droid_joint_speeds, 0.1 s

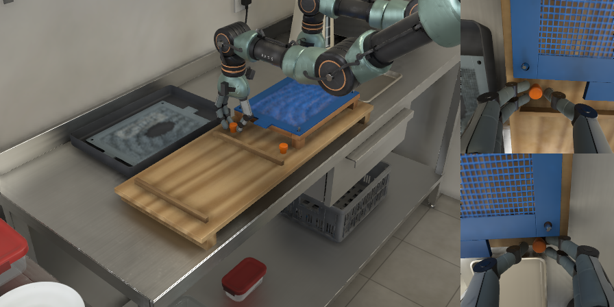R joints 43 -6 47 -5 -90 5, 627 -176 968, -1 0 -100, 100 -1 -1, 26, tips 0 -22 145, 12 21 146, -12 20 146. L joints 43 -6 47 -5 -90 4, 627 175 967, 0 0 -100, -100 0 0, 22, tips 0 19 146, 12 -20 147, -12 -19 147. Torso joints 895. Base. Camera -182 1150 1715, 54 -64 -55, -77 -64 -1

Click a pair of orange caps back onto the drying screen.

[0.00, 0.00, 0.00, 0.00, 0.00, 0.00, 0.85, 0.000, 0.012, 0.000, 0.000, -0.011, 0.000, 0.000, -0.026, 0.000, 0.00, 0.00, 0.00, 0.00, 0.00, 0.00, 0.91, 0.000, -0.018, 0.000, 0.000, 0.014, 0.000, 0.000, 0.017, 0.000, 0.000, 0.000, 0.000, 0.00]
